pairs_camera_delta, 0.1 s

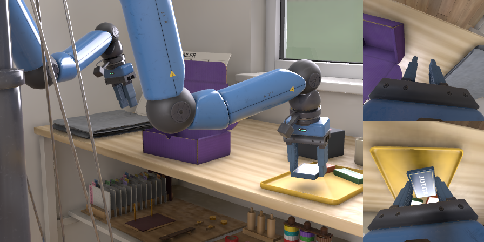R 295 109 1280, 13 92 37, -86 -8 51, 57. L -168 -56 1734, 28 93 26, -73 3 68, 32. Base. Camera 1166, -1 -98 -18

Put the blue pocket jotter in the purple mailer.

R: position x=-22 y=-40 z=+19 rotation rx=+0.0 ry=+1.0 rz=+0.2 grip=-3 | L: position x=+0 y=+0 z=+0 rotation rx=+0.1 ry=-0.1 rz=+0.0 | base forward=+0 left=+0 turn_left=+0.0
